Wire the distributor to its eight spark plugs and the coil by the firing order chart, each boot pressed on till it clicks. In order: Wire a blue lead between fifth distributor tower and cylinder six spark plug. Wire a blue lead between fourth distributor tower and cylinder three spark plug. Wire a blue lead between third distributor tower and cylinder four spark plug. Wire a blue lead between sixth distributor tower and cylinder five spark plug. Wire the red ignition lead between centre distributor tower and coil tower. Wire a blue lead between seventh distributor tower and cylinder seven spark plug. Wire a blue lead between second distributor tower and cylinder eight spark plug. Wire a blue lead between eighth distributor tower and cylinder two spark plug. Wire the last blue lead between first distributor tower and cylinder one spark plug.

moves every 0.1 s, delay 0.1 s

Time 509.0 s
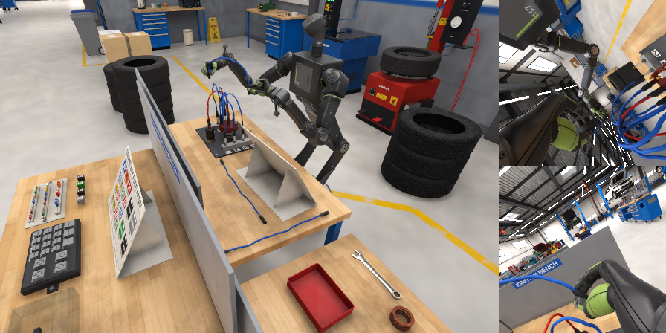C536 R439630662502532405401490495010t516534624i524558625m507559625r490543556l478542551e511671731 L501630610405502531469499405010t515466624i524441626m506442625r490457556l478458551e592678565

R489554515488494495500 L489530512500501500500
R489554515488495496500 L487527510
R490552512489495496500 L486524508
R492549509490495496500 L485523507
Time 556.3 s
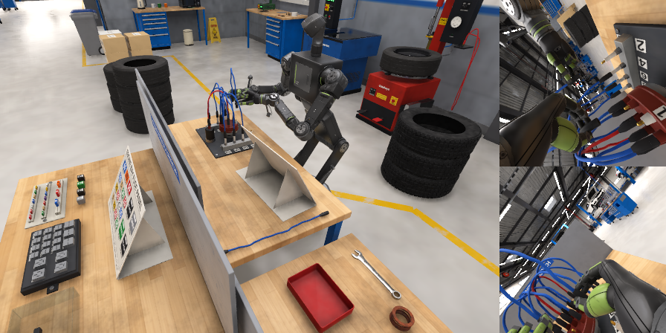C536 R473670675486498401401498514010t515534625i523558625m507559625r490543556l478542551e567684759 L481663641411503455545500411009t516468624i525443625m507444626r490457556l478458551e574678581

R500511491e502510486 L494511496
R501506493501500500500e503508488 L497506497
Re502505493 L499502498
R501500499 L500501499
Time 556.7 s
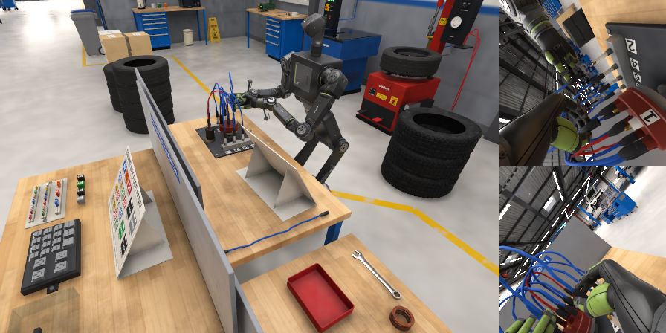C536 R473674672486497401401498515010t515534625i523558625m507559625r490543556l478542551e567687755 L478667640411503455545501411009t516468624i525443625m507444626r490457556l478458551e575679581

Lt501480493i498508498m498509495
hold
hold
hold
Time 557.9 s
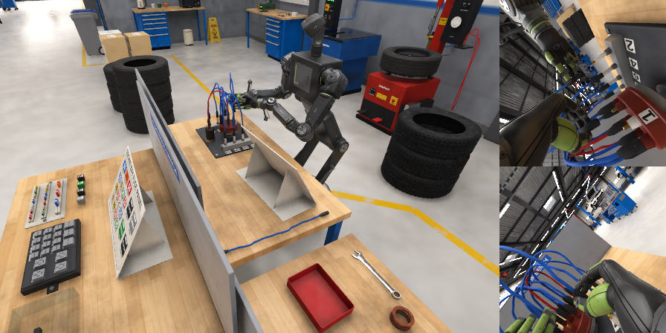C536 R473675672486498401401498515010t515534625i523558625m507559625r490543556l478542551e567688754 L478668639411503455545500410009t515468624i524443625m505444625r490457556l478458551e576679580

R503514501 L498511500500500501500
R503519501501500499500 L498514500
R502518501 L499513500500500501500
R502513500 L500509500
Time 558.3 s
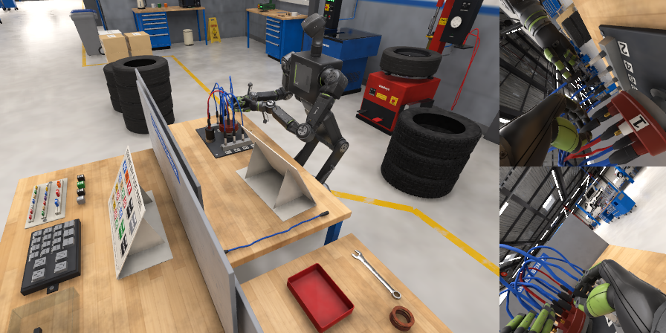C536 R473681672486498401401498514010t515534625i523558625m507559625r490543556l478542551e570689752 L476672639411502455545501411009t515468624i524443625m505444625r490457556l478458551e577681582

R502507500 L501505500
L501501500
R501501500
hold
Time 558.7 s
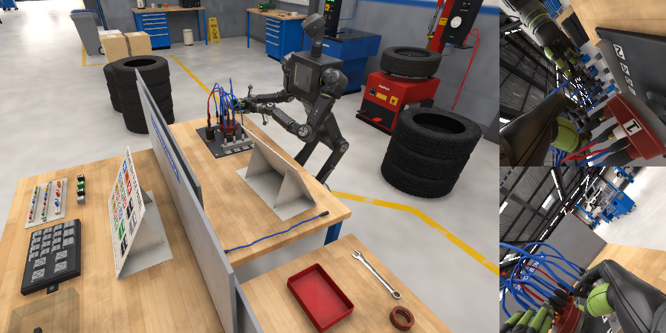C536 R474684672486498401401498514010t515534625i523558625m507559625r490543556l478542551e573691747 L476675639411502455545501411009t515468624i524443625m505444625r490457556l478458551e578682583

hold
hold
R501499500500501499500 L501500500501500501500
R501500500 L501501500501500502500
R501501500 L502502500
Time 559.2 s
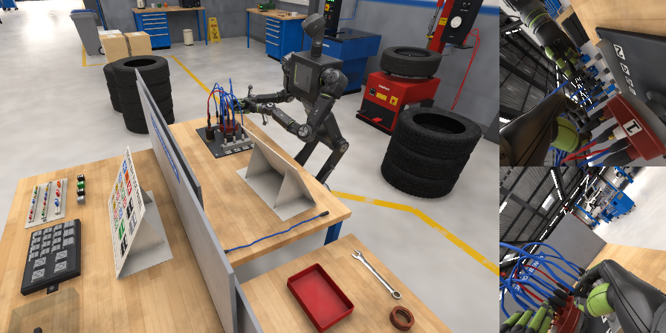C536 R474684672486498401401499514010t515534625i523558625m507559625r490543556l478542551e573691747 L476675640411502455545501411009t515468624i524443625m505444625r490457556l478458551e579683583

R501502500 L502502500
R502502499 L501502499
R502503499 L501502499
R501503499 L501503500
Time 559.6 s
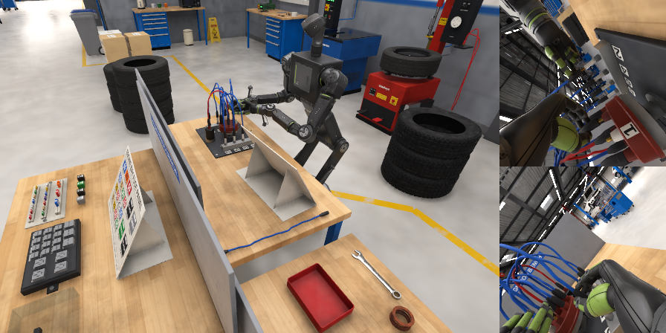C536 R474686673485498401401499515010t515534625i523558625m507559625r490543556l478542551e573692746 L476676640411501455545502411009t515468624i524443625m505444625r490457556l478458551e580684584

R501503500 L501503500
R501502500
hold
hold
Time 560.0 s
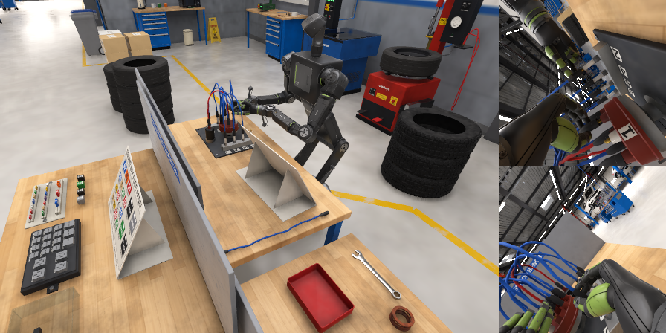C536 R474687673485498401401499515010t516534625i523558625m507559625r490543556l478542551e574692744 L476677640410500455545503411009t514467624i524443625m505444625r490457556l478458551e580684584

L500502498
L500503497500500499500t503470487i497514495m500513493r500500501
Lt505461480i496519492m499518490
L500503498t505460479i496520491m499519489
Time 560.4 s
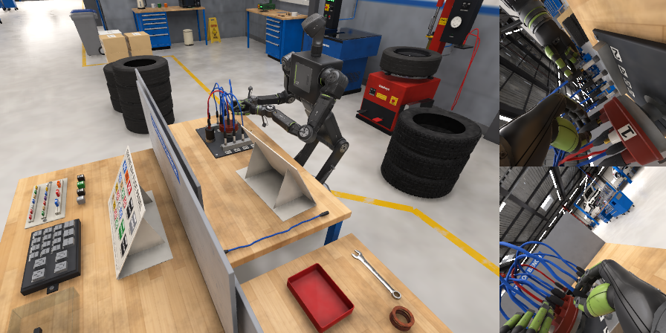C536 R474687673485498401401499515010t516534625i523558625m507559625r490543556l478542551e574692744 L476677640410500456544503410009t514467624i524443625m505443625r490457556l478458551e580684584

L501506497500499499500i496521491m497520489
L501509495i496520491r500500499
L502511494
L502513493
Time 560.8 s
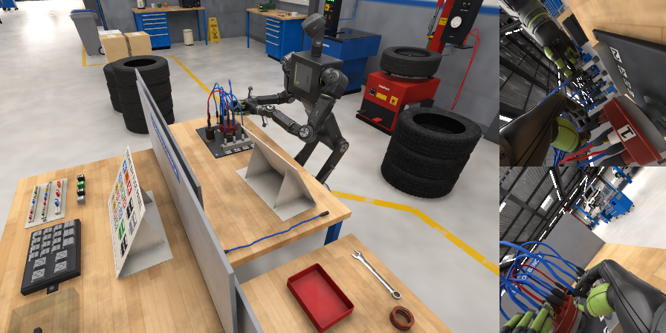C536 R474687673485498401401499515010t516534625i523558625m507559625r490543556l478542551e574692744 L476678640410500456544503410008t514466624i526444626m507443626r490457556l478458551e581684585

L502515491t507461479i491517493m497521488
L502517490i490519491
Rt500520493m499490495 L502518489
L502519489
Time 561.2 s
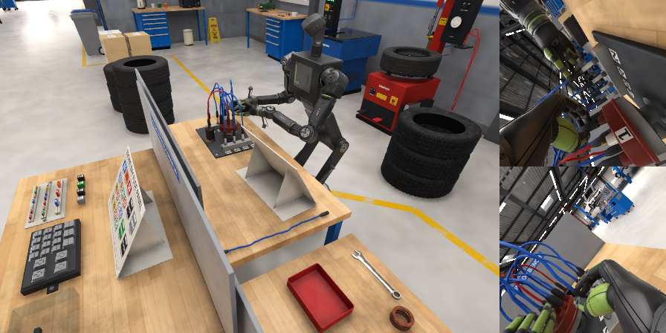C536 R474687673485498401401499515010t515534625i523558625m507559625r490543556l478542551e574692744 L476679640410499456544504410008t512466623i527443626m506443626r490457556l478459551e582685585

L501519490i494523489
hold
L499518491
hold
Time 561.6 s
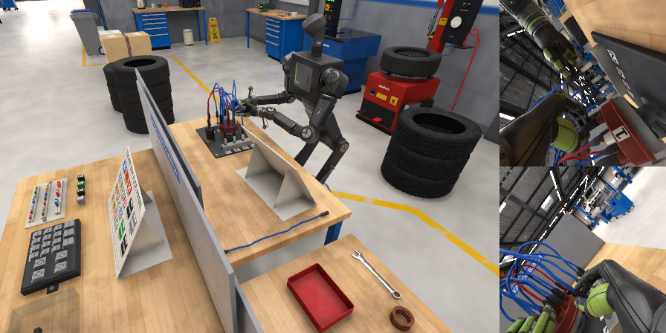C536 R474686673485498401401499515010t514534625i523558625m507559625r490543556l478542551e574693744 L477679639410498457543504410008t512465623i525442626m506442626r490457556l478459551e583686585

hold
R499503498501499499500t502524491i498489496m499487494 L500512492t505477491i497513495m499512494
R499504499t504535483i497483492m498482490 L499509493t501498500i500501500m500502500
R499504499501499499500t505537481i497482491m498481489 L498507494t500502500i500498500m500499500e496496497
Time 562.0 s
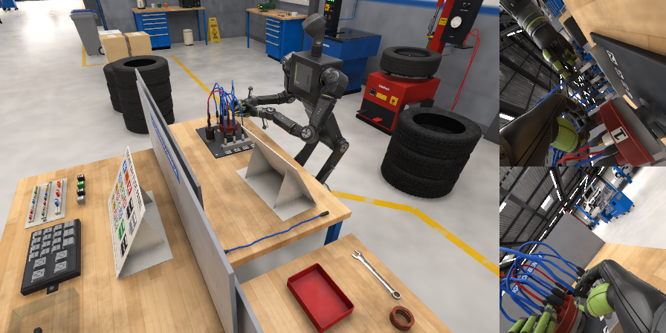C536 R474687673485498401401499515010t515534625i523558625m507559625r490543556l478542551e574692745 L477680639410499456543504410008t512465623i525442626m506442626r490457556l478459551e583686585

Rt505538481i496481491m501480489 L498504496t500504500i500497500m501497500
R501506498t503537481m502481490 L497498498t501509500i500492499m500493498r500501502l500501501
R503508498 L498494500t503509500i499492498m500492498r500501504l500501503
R505510497i499479491 Lt503504501i499495499m500494499
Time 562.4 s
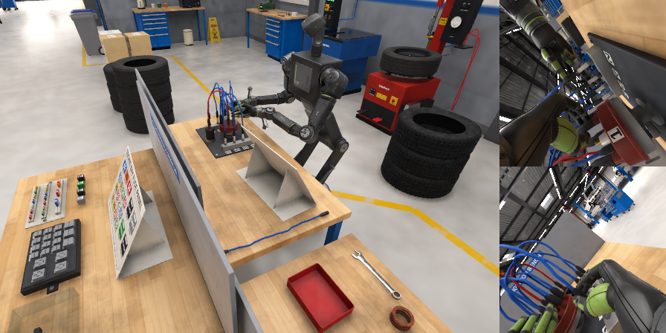C536 R473688673486498401401500514008t517535625i520559625m506558625r490543556l478542551e574693744 L476681639411501455545502411018t511470624i525436626m506437626r490458556l478459551e582685584

R506513497 Li499499500m500499500r500501506l501501506
R506516497t503537480i502479491 Li499501500
R506514496 Lt501499500r500501505l501501504
R506512496 Lr500500502
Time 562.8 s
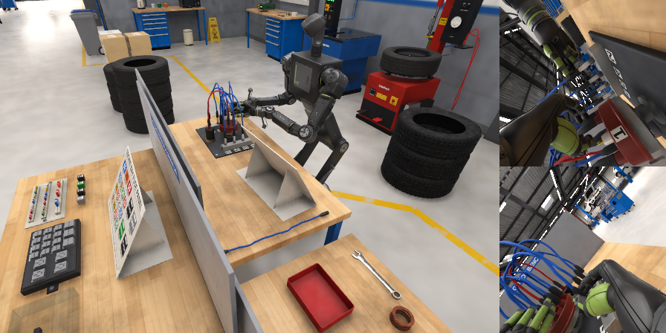C536 R474690673485497401401499515008t521536624i519560625m505559625r490543556l478542551e576694741 L476680639411501455545502411027t514474624i524432625m506432625r490459563l478460557e581684584

Lr500500502l500500501
hold
hold
hold
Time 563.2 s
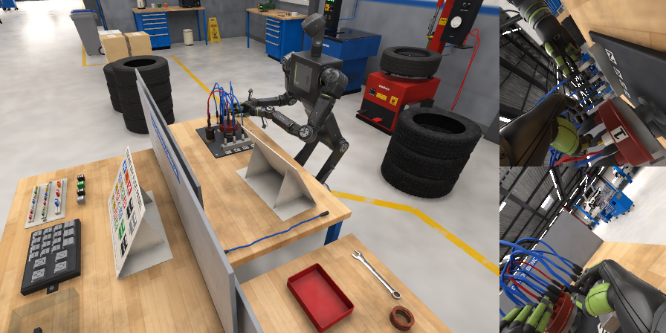C536 R474691673485498401401499515008t525537624i526560626m505558625r490543556l478542551e577694739 L476680639411501455545502411026t515474624i524432625m506432625r490460566l478461559e581684584

hold
L500499499
hold
L500499499
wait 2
R504505497t497520493i496489497m500490496 L508498502501501502500
R503503497t501500500i500499500m500499500 L516496505501502503500
R502502497t500498500i500502500m500502500 L524494506501501503500
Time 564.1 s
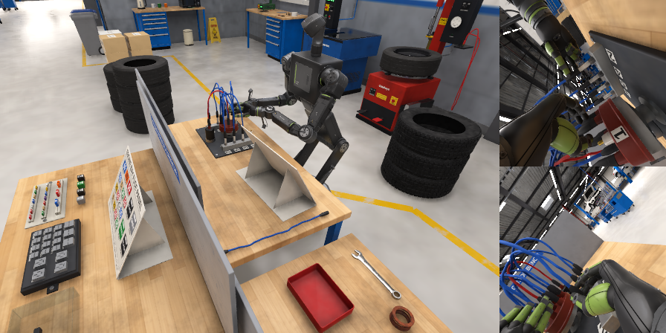C536 R474691673485498401401499515008t525537624i526560626m505558625r490543556l478542551e576694740 L475680639411501455545502411026t515474624i524432625m506432625r490460566l478461559e582685584

R501500498501499499500t499496499i501503499m500503499 L529492504502498502500
R500497498t496491500i499507499m500508499r500499502l500499501 L532493495504496501500
R500495501t492490500m500508500r500499504l500498504 L533494485507493502500
R501494507t492494501i498503500m501505501l500499503 L531498471510490503500e535509494
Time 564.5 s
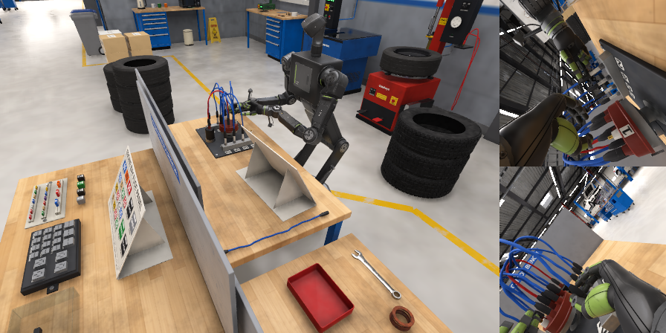C536 R474691672486499401401500514018t525532624i526565626m505564625r490542557l478541551e576694741 L488677641411500454546507411026t515474624i523432625m506432625r490460566l478461559e590688584

R503494514i498499500m501500500r500499506l501499505 L528501460512488503500
R504491522500499501500t497501500l501499504 L525503454513487504500
R504488526501499502500t498501500m500499500r500499505l501499504 L525504452513487504500
R504485524503497504500r500500502 L525504452513487504500e536499490
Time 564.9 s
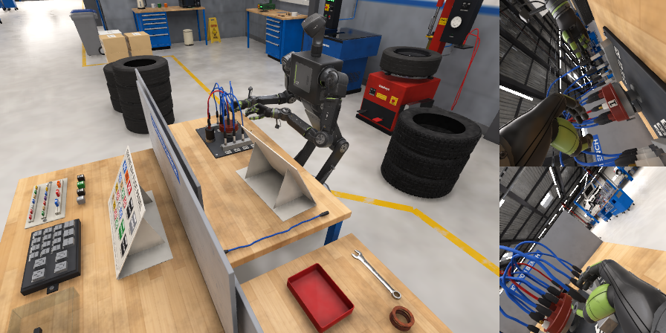C536 R475689678487499401401500513027t517526624i524568625m506568625r490541563l479539557e577692745 L500678625420505441558524422026t515474624i523432625m506432625r490460566l478461559e606692581

R503482518505495507500r500500502 L525503452513487503500e533496489
R502479509507493509500 L524503452514486503500e531494490
R500478501508492511500 L524504451514486504500
R499477496509491513500 L524504451513486504500
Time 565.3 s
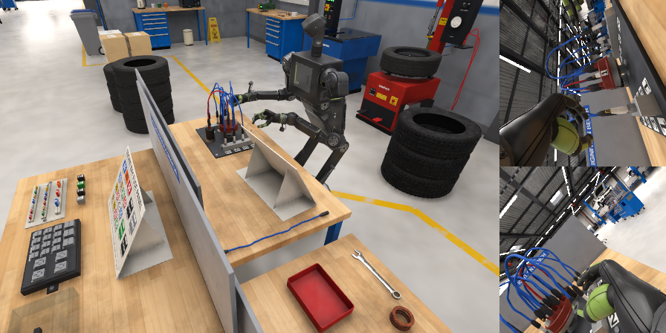C536 R476682686493505400401490506026t515526624i524567625m506568625r490541566l479539559e576689751 L512680604431514429570541441026t515474624i523432625m506432625r490460566l478461559e621690577

R499477494510491513500 L524504451513486503500
R499476494510490513500 L524504451514486503500e524489488
R499476494509490513500 L525503452514487503500
R499476494509491513500e475490512 L525503452513487503500
